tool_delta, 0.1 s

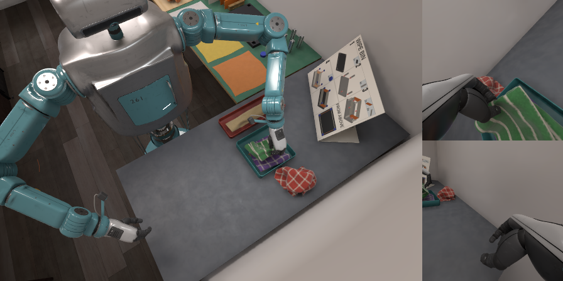R -281 860 88, 32 90 29, 80 -9 -59, 17, tips 15 24 124, 15 69 125, 7 43 74. L 220 910 398, -3 100 6, -44 -7 89, 0, tips 15 -40 123, 20 -55 125, 5 -54 124. Base. Camera 1781, -4 90 44, 100 5 0

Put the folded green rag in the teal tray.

R500500500500500500499t501499500i500500500m500500500 L502509494497500495500t503478490i501516493m500506497 B500500500
